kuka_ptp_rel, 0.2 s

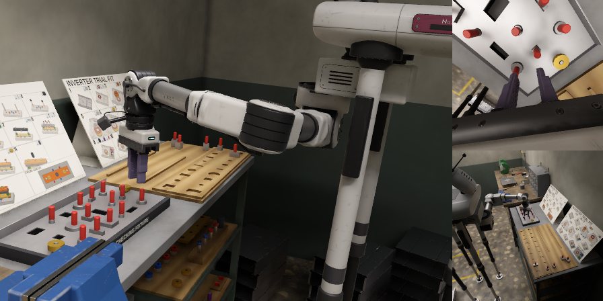R joints -94 97 83 112 82 94 92, 599 276 949, -1 1 -100, 93 -37 -1, 30. Torso joints 616. Camera -30 1107 1294, 42 -87 -25, -89 -45 9

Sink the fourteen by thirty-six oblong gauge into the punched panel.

PTP_REL {A1 2.61, A2 0.52, A3 -0.36, A4 5.27, A5 -1.00, A6 -0.91, A7 -7.95}
